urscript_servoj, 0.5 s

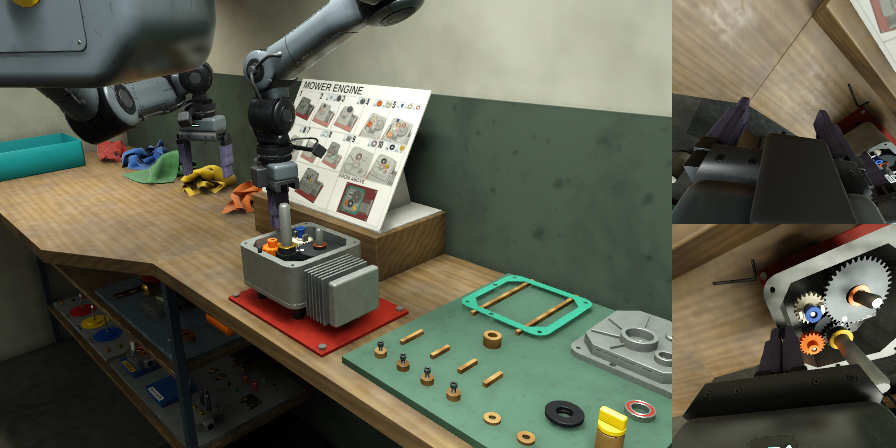R joints 81 6 -114 80 -64 -5 23, 456 -11 140, 0 0 -100, -63 -78 0, 7. L joints 40 -7 25 59 -78 -111 61, 590 230 193, 0 0 -100, 0 -100 0, 94. Torso joints 657. Base. Camera -512 -499 521, 88 34 -34, 34 -94 -4
servoj([1.4106, 0.1049, -1.9888, 1.3904, -1.1117, -0.0796, 0.4053]) # right
rq_move(237) # right
servoj([0.7050, -0.1192, 0.4367, 1.0253, -1.3576, -1.9438, 1.0687]) # left
rq_move(0) # left
set_torso([0.657])
set_base([0.000, 0.000, 0.0000])

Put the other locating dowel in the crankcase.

servoj([1.4080, 0.1028, -1.9899, 1.3870, -1.1105, -0.0816, 0.4046]) # right
rq_move(196) # right
set_base([0.000, 0.000, -0.0003])
